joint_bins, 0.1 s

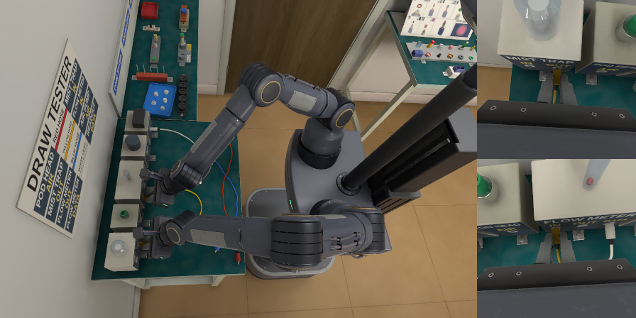R joints -23 66 3 72 113 -36 72, 652 33 52, 55 -1 -83, 0 -100 0, 11. L joints -3 51 -1 87 117 -19 52, 651 182 51, 54 0 -84, -1 -100 0, 11. Torso joints 494. Base. Camera 497 371 986, -14 -45 -88, -99 5 13

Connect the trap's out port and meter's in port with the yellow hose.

128 128 128 128 128 128 128 0 128 128 128 128 128 128 128 0 128 128 128 128
